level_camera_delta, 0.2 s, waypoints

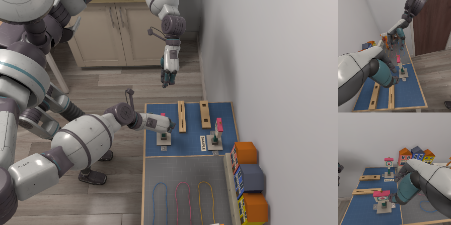R -31 989 587, 16 89 43, 95 -1 -32, 30, tips 21 23 153, 22 93 155, 9 54 92. L -26 967 800, -23 96 -18, -25 11 96, 4, tips 21 -41 153, 24 -76 155, 9 -54 93. Base. Camera 1220, 0 84 55, 100 0 0

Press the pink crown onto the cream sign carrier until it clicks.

R506505457500499500501t500500500i500500500m500499499 L501500500500502500499t500500500i500500499m500500500 B500500500
